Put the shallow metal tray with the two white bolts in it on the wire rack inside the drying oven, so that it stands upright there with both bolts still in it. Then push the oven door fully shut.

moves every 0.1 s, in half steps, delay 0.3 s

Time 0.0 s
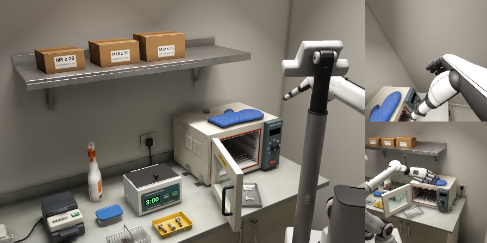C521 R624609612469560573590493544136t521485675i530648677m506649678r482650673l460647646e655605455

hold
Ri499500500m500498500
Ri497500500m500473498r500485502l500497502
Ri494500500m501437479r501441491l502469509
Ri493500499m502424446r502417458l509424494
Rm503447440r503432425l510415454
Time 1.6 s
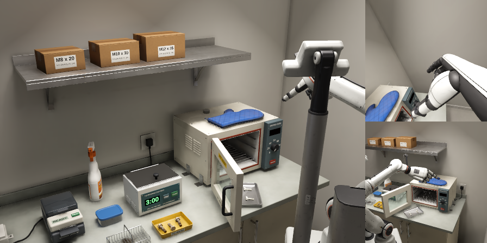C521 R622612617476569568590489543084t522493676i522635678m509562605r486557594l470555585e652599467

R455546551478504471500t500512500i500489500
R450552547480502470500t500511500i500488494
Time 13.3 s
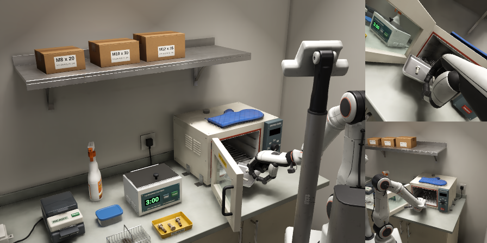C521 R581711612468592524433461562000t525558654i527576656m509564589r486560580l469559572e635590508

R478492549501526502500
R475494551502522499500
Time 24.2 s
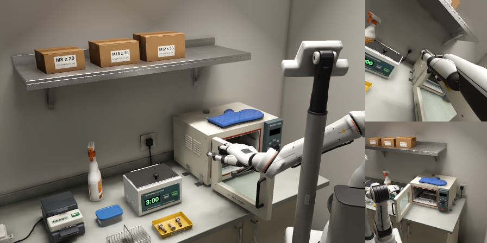C521 R547677567485587547477451584000t591636613i533614649m506620658r481611650l455597630e664595497

R566500576503526498500
R555500581504520499500
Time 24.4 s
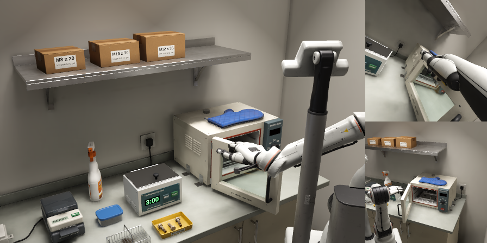C521 R557678572491588548487452587000t591636613i533614649m506620658r481611650l455597630e665595495

R547502586507514500500
R533508591512504499500
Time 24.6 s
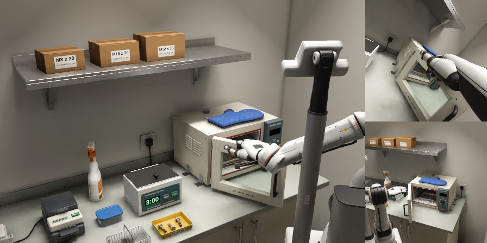C521 R564678580497588548496452587000t591636613i533614649m506620658r481611650l455597630e663595492

R521510590512496499500
R511512587513490501500
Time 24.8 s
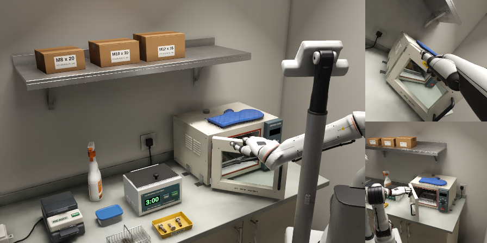C521 R570678589500587549501451587000t591636613i533614649m507619658r481611650l455597630e659594490

R506510576512486504500
R501508562511484505500
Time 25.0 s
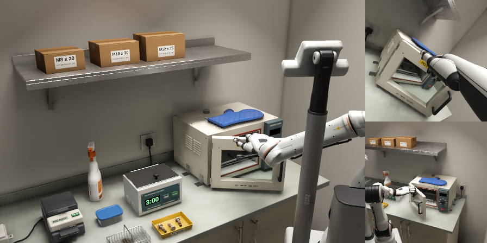C521 R573679599501586552501448586000t591636613i533614649m507619658r481611650l455597630e654593489

R498504550511482505500
R496500539508484504500
